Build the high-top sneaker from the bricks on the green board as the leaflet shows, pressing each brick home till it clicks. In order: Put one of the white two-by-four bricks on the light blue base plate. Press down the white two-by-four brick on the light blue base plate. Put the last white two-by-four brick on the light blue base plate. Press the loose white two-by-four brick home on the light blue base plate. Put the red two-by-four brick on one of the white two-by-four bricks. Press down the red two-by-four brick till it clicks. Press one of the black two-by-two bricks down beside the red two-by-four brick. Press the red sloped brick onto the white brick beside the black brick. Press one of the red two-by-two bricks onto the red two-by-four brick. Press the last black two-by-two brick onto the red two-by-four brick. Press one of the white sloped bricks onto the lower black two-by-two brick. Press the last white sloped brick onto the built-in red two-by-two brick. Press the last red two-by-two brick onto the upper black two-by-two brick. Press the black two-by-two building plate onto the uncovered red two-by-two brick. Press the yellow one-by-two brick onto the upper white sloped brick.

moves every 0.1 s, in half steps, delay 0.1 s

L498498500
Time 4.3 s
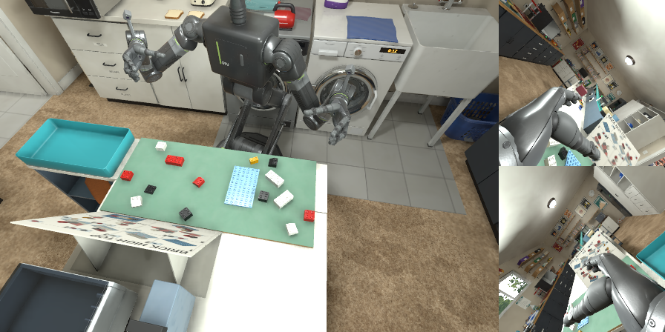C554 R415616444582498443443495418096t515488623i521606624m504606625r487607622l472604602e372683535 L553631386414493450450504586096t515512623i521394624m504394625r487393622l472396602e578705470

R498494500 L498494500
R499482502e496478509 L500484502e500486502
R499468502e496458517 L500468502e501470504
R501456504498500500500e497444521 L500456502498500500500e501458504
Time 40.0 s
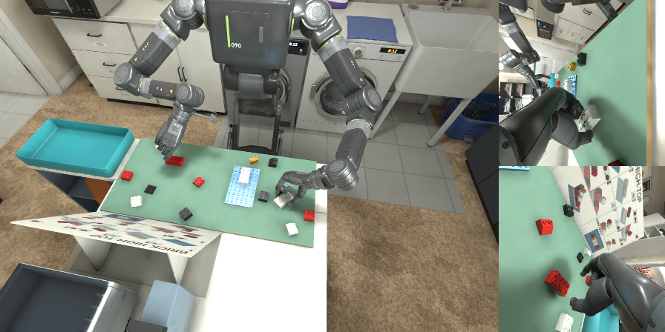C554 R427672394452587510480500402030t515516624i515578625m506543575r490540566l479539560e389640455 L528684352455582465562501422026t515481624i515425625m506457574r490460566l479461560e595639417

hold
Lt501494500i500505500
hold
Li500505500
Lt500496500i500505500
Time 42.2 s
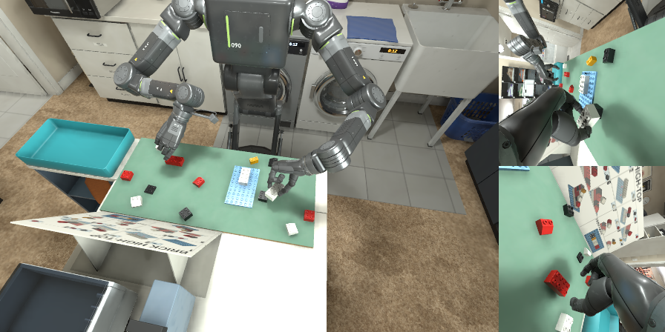C554 R427672394452587510480500402030t515516624i515578625m506543575r490540566l479539560e389640455 L517671354465582456578500437014t515474624i515433625m507456564r490459557l479459552e598638418

L432478515498464500500
L430486515498464500500m500499499r500498499l500499499
L430492515500464502500
L435500514500466502500
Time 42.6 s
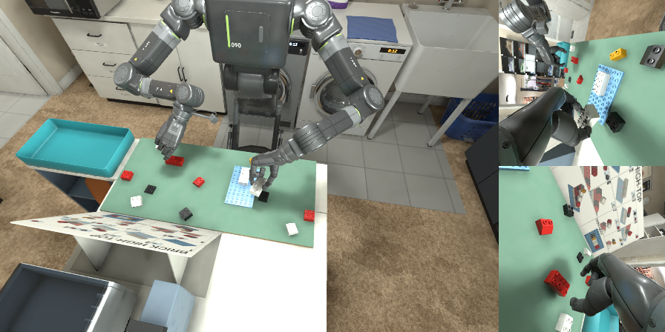C554 R427672394452587510480500402030t515516624i515578625m506543575r490540566l479539560e389640455 L503668357477582448591499459015t515474624i515433625m506455563r490458556l478458551e595639417

L437508513500468502500
L449518511498474500500
L461524509498480500500
L477526506500488500500
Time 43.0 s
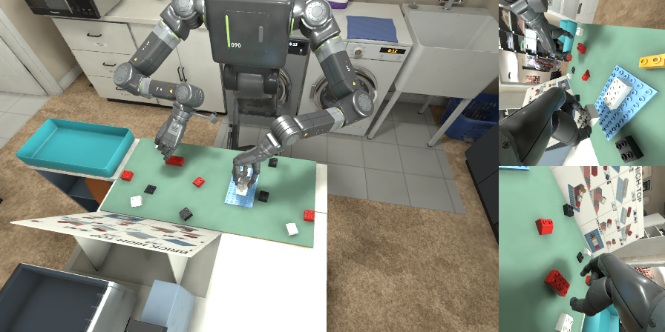C554 R427672394452587510480500402030t515516624i515578625m506543575r490540566l479539560e389640455 L493672358488582444598500478015t515474624i515433625m506455562r490457556l478458551e587643416

L489522504500494500500
L496516503
hold
hold
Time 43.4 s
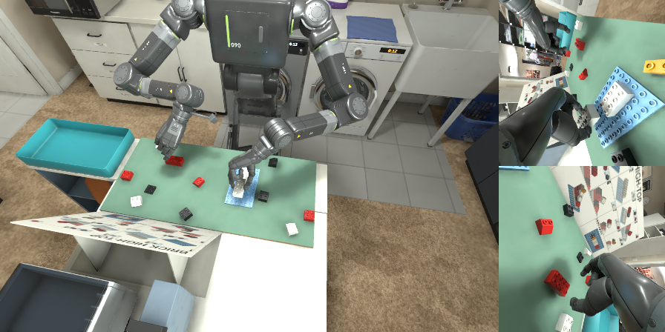C554 R427672394452587510480500402030t515516624i515578625m506543575r490540566l479539560e389640455 L491675359489582444598500481015t515474624i515433625m506455562r490457556l478458551e586645416

L500498502
hold
hold
L502498502
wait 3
R507528503500502500500t500503500i500498500 L504508501500502502500
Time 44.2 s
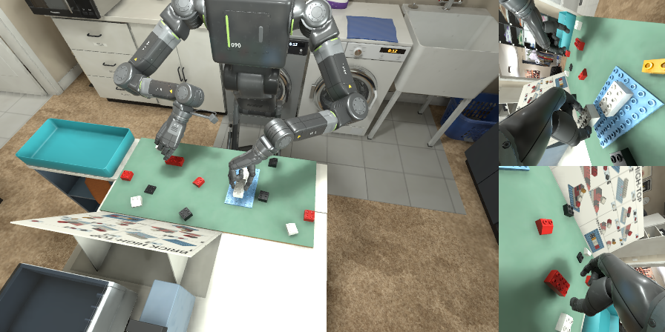C554 R427672394452587510480500402030t515516624i515578625m506543575r490540566l479539560e389640455 L491676359489582444598500480015t515474624i515433625m506455562r490457556l478458551e586646417

R511554502t500508499i500493499m500500498r500500498l500500499e509518504 L506516499501502504500
R509558502t500502500i500499500m500500499r500500499l501500500e507516507 L506524501
R504538501t501507499i501493499m500500499r500500499l500500499 L502522502
R503526504t500497501i500502501m500500501r500500501l500500501 L501516504
